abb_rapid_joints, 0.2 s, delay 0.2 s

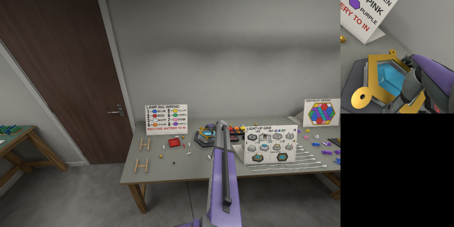R joints 34 85 185 21 -54 -36, 713 -361 945, 0 1 -100, 100 -9 0, 93, tips 15 -22 116, 21 117 110, 4 117 115, -13 119 111, -29 109 93. Torso joints 706. Base. Camera 43 150 1703, 80 -17 -57, -21 -98 0
MoveAbsJ [33.7,84.9,184.7,21.2,-53.5,-35.9], vmax, fine, tool0;
g_MoveTo 93.1;
Set_thumb [15.1,-21.6,115.9];
Set_index [21.0,117.4,110.0];
Set_middle [3.9,117.1,115.1];
Set_ring [-12.6,118.9,111.4];
Set_little [-28.5,109.2,93.1];
Set_torso [705.8];
Set_base [0.0,0.0,0.0];

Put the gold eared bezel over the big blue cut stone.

MoveAbsJ [33.9,84.2,185.9,21.2,-52.8,-36.4], vmax, fine, tool0;
Set_thumb [15.1,-11.6,119.9];
Set_index [20.9,111.0,113.2];
Set_middle [4.9,113.1,116.1];
Set_ring [-12.5,116.6,112.6];
Set_little [-28.5,109.3,92.9];
Set_base [0.1,0.2,0.0];
